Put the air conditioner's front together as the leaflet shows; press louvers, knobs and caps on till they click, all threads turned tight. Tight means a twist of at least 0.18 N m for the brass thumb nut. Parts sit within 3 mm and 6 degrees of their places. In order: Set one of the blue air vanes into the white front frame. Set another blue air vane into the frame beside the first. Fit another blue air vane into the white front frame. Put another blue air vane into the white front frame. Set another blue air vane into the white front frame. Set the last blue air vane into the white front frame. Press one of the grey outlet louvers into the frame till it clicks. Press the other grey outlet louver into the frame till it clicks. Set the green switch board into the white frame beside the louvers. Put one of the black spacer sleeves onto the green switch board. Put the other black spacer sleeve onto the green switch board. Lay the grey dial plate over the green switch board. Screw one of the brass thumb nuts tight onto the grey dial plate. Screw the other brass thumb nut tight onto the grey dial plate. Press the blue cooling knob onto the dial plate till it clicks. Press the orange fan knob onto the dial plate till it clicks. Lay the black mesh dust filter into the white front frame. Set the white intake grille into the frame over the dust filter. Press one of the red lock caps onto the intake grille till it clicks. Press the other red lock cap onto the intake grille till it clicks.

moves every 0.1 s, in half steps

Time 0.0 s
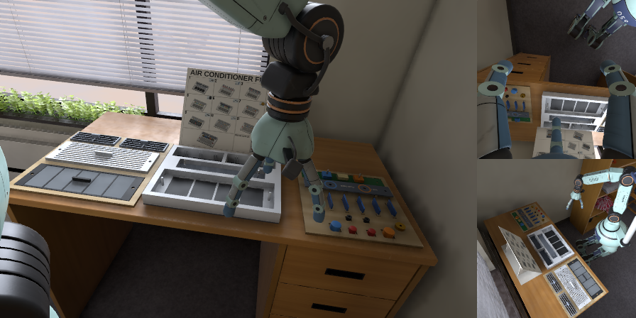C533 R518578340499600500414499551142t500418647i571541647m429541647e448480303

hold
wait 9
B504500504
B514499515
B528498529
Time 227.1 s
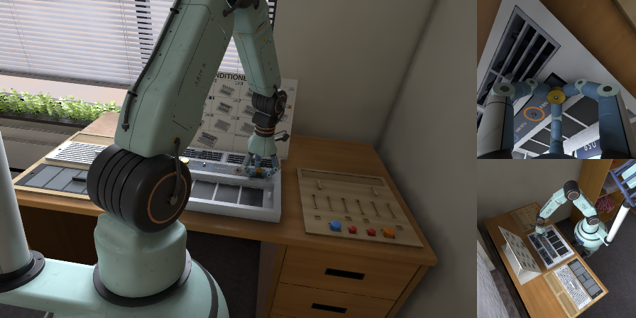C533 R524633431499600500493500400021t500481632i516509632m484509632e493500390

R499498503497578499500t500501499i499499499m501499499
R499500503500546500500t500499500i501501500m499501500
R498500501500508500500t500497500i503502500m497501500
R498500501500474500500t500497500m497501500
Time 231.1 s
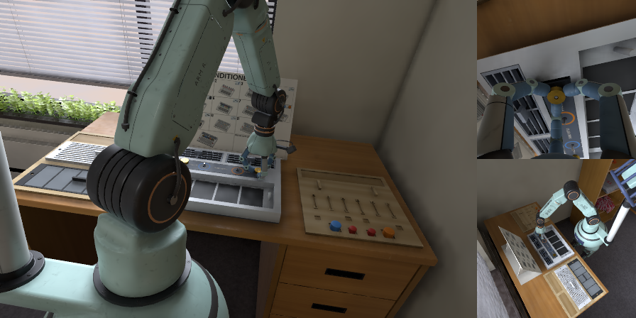C533 R524632431499600500422499438022t500481632i517510633m484509632e492500390

R500500500500554500500t500506496i491493494m509495494
R500498500500582500500m508495495
R500498500500602500500t500506497i491495494
R500498500500610500500i490495494m507494495
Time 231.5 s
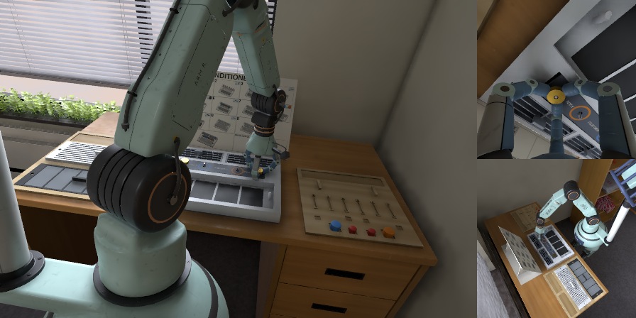C533 R524632431499600500401499490020t500481632i516509632m486509632e492500390

R500498500498612501500t500508496i489494493m509493494
R500498500498610501500t500509495i488493492m510493492
R500498500500612500500m511493492
R499498498500612500500
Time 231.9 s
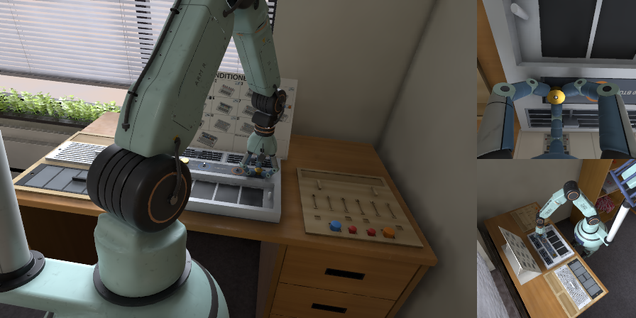C533 R524633432499600500426499567020t500481632i516509632m486509632e492500390

R499498498500610500500
R499498498500610500500
R499498498500608500500
R499498498498594501500
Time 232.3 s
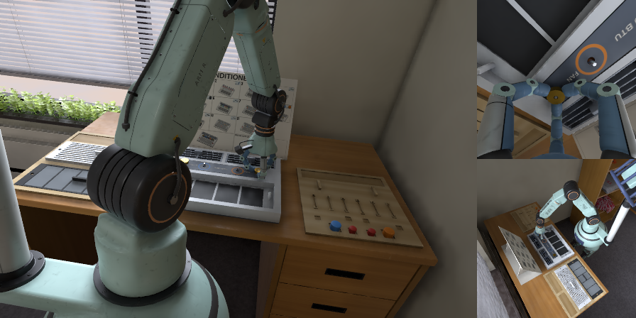C533 R524633431499600500500500600020t500481632i515509632m485509632e492500390

R497498499498576501500
R497498499500570500500i488492492m510492492
R497498499500568500500
R497498499500570500500
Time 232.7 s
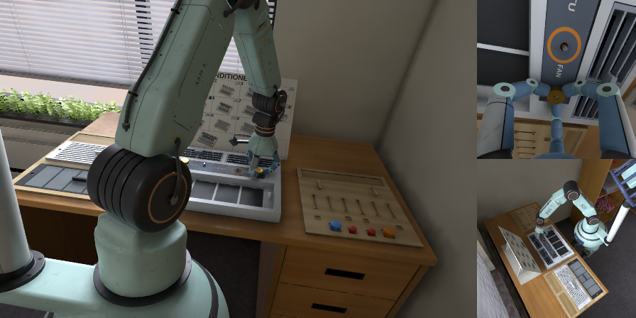C533 R524633431499600499553501585020t500481632i515509632m485509632e493500390

R497498499500570500500
R497498499500570500500
R497498499500568500500
R496498500500570500500
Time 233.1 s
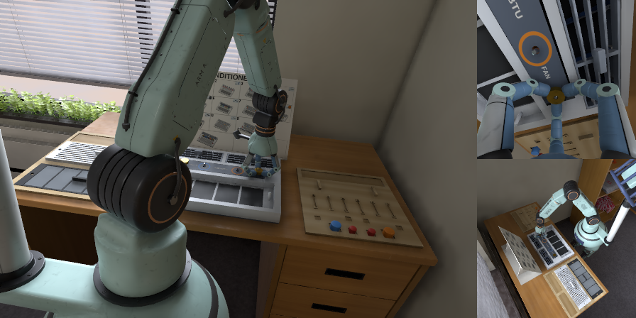C533 R525633431498600500588501547020t500481632i515509632m485509632e493500390

R496498500499570498500
R496498500499570498500i489492492m510491492
R496498500500568500500
R497498502500568500500
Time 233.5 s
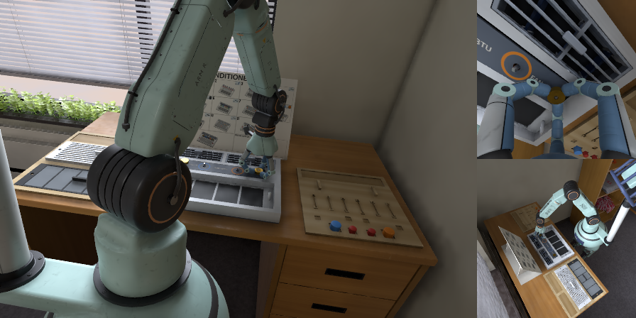C533 R524633431499600500600501497020t500482632i516508632m486511632e493500390

R497498502500566500500m509488492
R497498502500550500500
R500500500500500500500i487495491m508486491
hold
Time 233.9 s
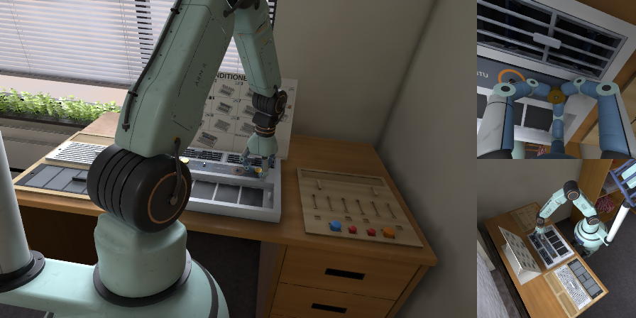C533 R524633431499600500595501469020t500481632i517507632m486510632e493500390

hold
hold
hold
R498500501500502500500i487495492
R498500501500512500500
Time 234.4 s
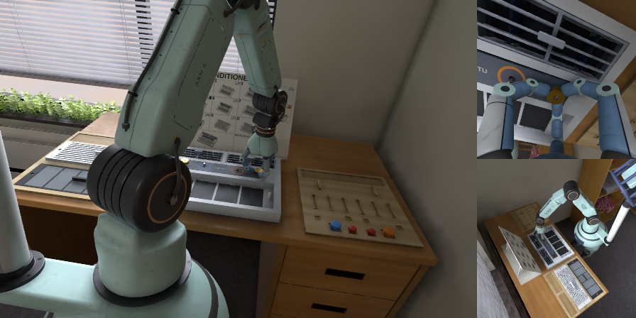C533 R525633431498600500595501470019t500481632i516507632m486510632e493500390

R498500501500522500500
R498500501500526500500
R498500501499526498500i487496492m508486491
R498500501499520498500
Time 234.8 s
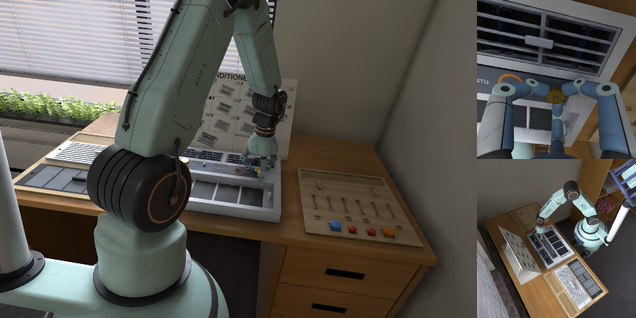C533 R525633431499600500589501454020t500481632i516507632m486510631e493500390

R498500501500514500500
R498500501500512500500
R500500500500498500500i487497493m507485491
R500500500500494500500
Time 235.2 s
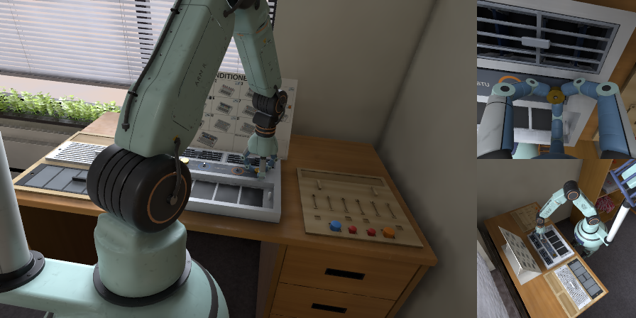C533 R525633431498600500588501452020t500481632i516507632m486509631e493500390

hold
hold
hold
R498500501500514500500
R498500501500524500500
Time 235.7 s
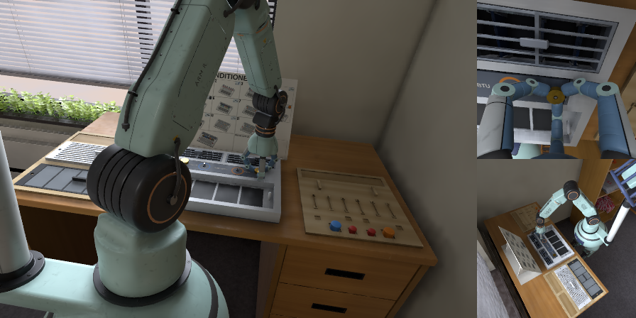C533 R525633431498600500584501446020t500481632i516507632m486510631e493500390

R500500500499526498500t500510494i487498493m507485491
R500500500499524498500
R499500503500516500500
hold
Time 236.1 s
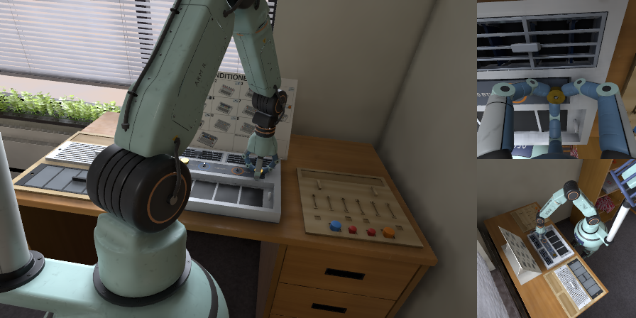C533 R524633431499600500577501436019t500482632i515509632m483503631e493500390

R501500502
Rt500508495i487495492m511495493
Rt500506497i490496495m509497496
Rt500502499i497498499m503499499
R502498499t500499500i501500500m499500500
Rt500497500i502502500m497501500
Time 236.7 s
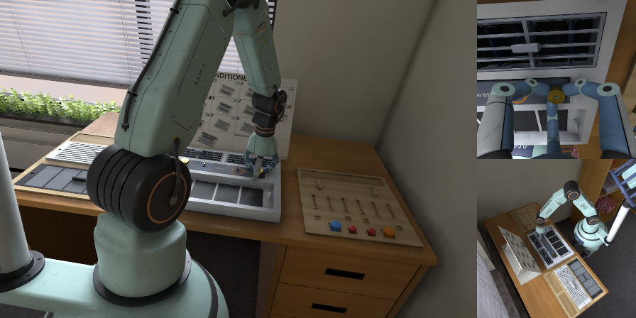C533 R524632431499600500576501436022t500480632i517509633m481502631e493500390

Rt500496499i503503499m496502499
hold
hold
R500488500t500499500i502501500m499504501
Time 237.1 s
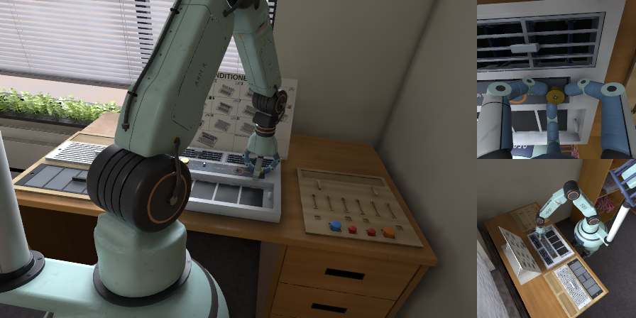C533 R525632431499600500576501435029t500477631i519512632m478504630e493500390

R502474499t500496501i504502501m498507502
R511458488500494500500i504502501m498508502
R525450475500484500500
R537462465500458500500m499504500
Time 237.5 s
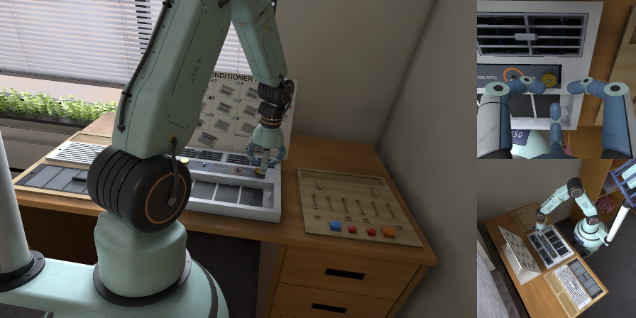C533 R528623428499600500582501443037t500473632i523514633m476512632e491496384

R545482458500432500500i501500500m500502500
R555492449499420498500
R562498445499420498500
R566500440499418498500
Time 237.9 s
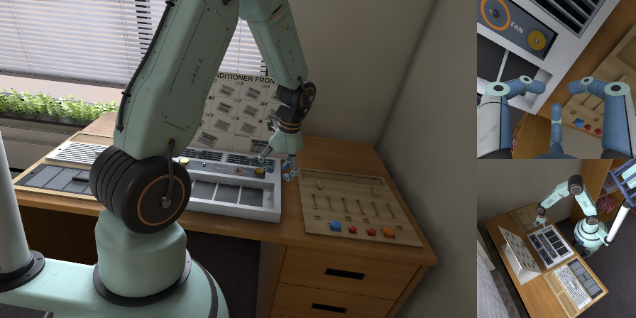C533 R541622416499600500600501498038t500473632i523514633m477513632e494494380

R568500439497416499500
R564500441497418499500
R566500440499418498500
R566500440500418500500
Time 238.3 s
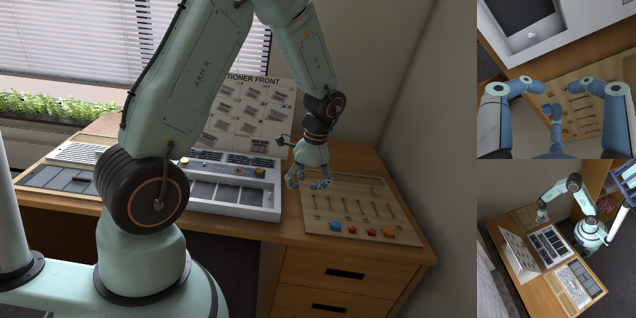C533 R555622403499600500583501556038t500473632i523514633m477513632e501495376

R564502441500418500500
R563504442499416498500
R558508445499418498500
R548514456499424498500
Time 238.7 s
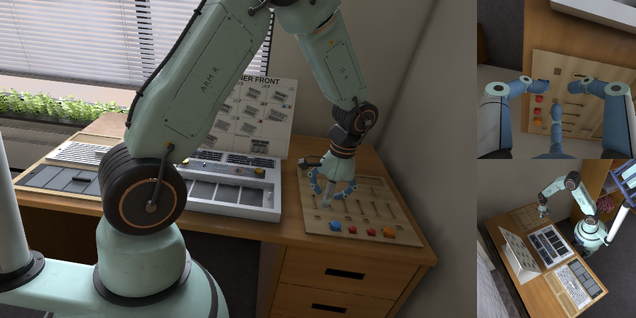C533 R568623391499600500535500594038t500473632i523514633m477513632e509497372

R540522463499432498500
R534536472499460498500
R526548477
R515540486500498500500
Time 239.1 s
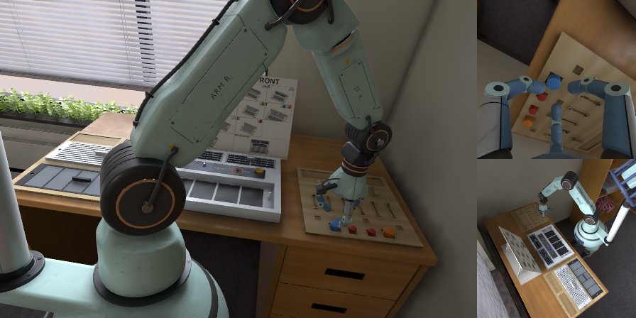C533 R575631385499600500511500599038t500473632i523514633m477513632e518502371

R507524496
R500512500
hold
hold
R500500500
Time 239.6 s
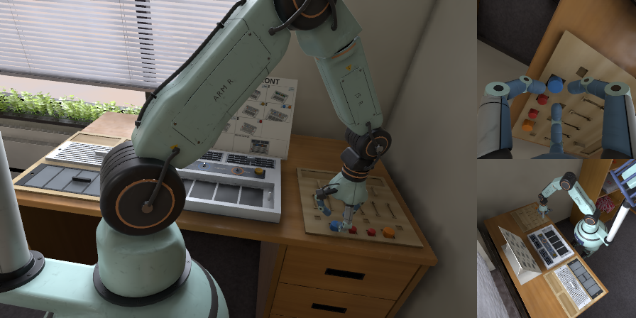C533 R575633385500600500511500599038t500473632i523514633m477513632e520504372

hold
hold
R500508500
R502516499
R502526499
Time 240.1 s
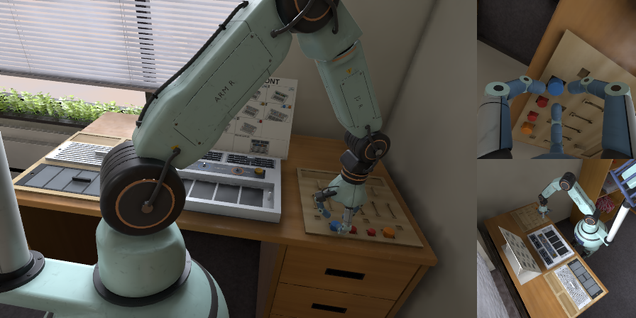C533 R575635385500600500511500599038t500473632i523514633m477513632e521505372

R502530499
R501526497
R501516497
hold
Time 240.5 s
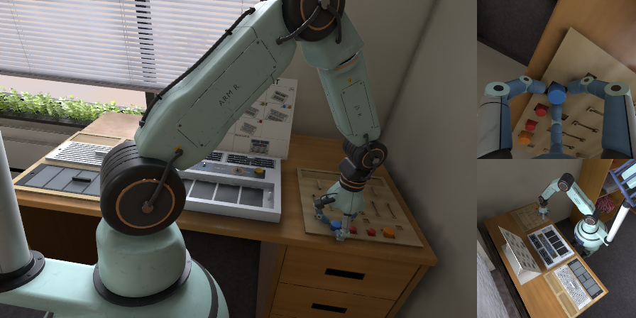C533 R575641384500600500511500599038t500473632i523514633m477513632e524508373

R500502500
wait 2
Rt500505500i496498500m504498500
hold
Rt500505500i496498500
Rt500503500i496498500m504498500
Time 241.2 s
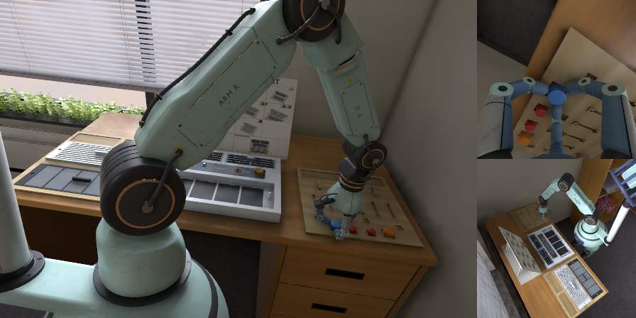C533 R575641384500600500511500599030t500478632i520512632m480512632e524508373

Rt500503500i496498500
Rt500503500i496497500m504498500
Rt500498500i500499500m500500501
R500502500t500500499i498498498m503498498
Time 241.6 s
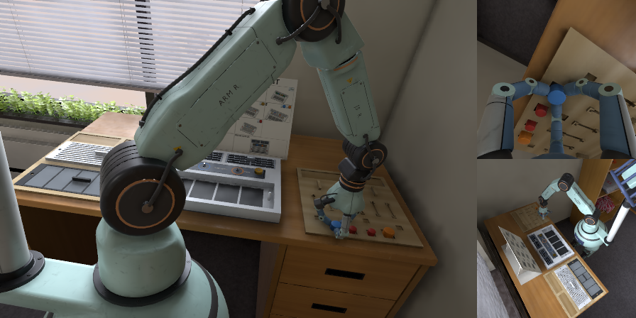C533 R575641384500600500511500599025t500479633i517510633m482510633e524508373

Rt500503497i495497496m505497496
Rt500505497i493496495m507496495
Ri493497497m506497497
Ri494497497
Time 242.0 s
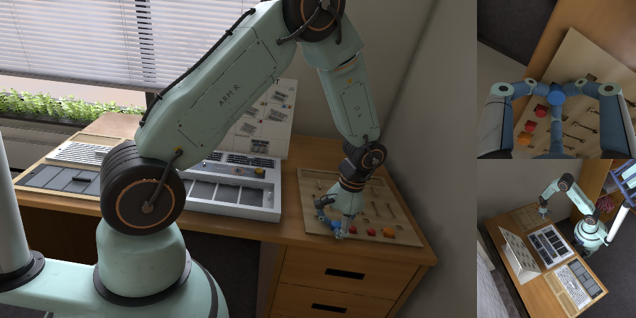C533 R575641384500600500511500599023t500480631i517509631m483509631e524508373

R500502500
hold
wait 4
R500496500
R500486500
